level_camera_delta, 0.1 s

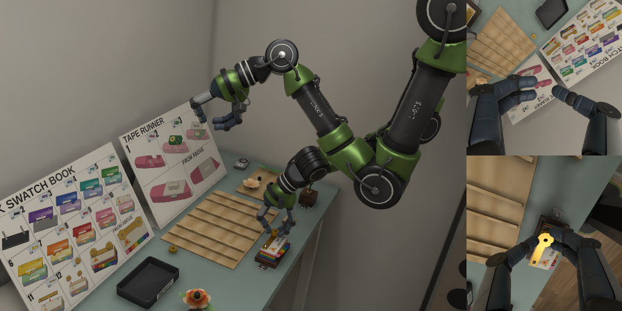R 194 795 1094, 1 100 0, 100 -1 -3, 15, tips 0 -16 144, 12 16 146, -12 16 146. L -18 450 1020, -39 91 16, -89 -32 -33, 20, tips 0 19 129, 12 -18 131, -12 -18 131. Base. Camera 1675, 4 46 89, 100 -9 0

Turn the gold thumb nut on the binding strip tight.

R500500500501545501485t500519491i500484494m500484494 L500500500500500500499t500500500i500500500m500500500 B500500500
